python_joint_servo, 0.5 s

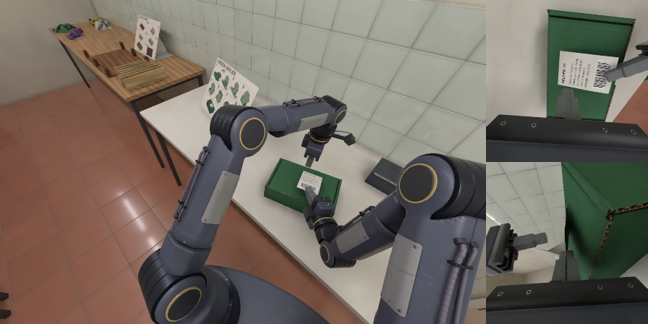R joints -24 53 -14 133 -13 -79 87, 491 -16 105, 86 49 -15, -18 1 -98, 0. L joints -22 55 4 57 -22 78 -61, 579 12 149, -1 0 -100, -100 5 1, 0. Torso joints 452. Base. Camera 45 33 684, 61 28 -74, 42 -91 0
right.servo_j([-0.411, 0.934, -0.241, 2.313, -0.228, -1.383, 1.524])
right.gripper.move(0.000)
left.servo_j([-0.384, 0.963, 0.077, 0.993, -0.390, 1.363, -1.069])
left.gripper.move(0.000)
torso.move(0.452)
base.move(0.000, 0.000, 0.000)

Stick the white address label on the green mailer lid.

right.servo_j([-0.389, 0.989, -0.237, 2.298, -0.236, -1.425, 1.517])
left.servo_j([-0.397, 1.069, 0.072, 0.992, -0.400, 1.265, -1.026])
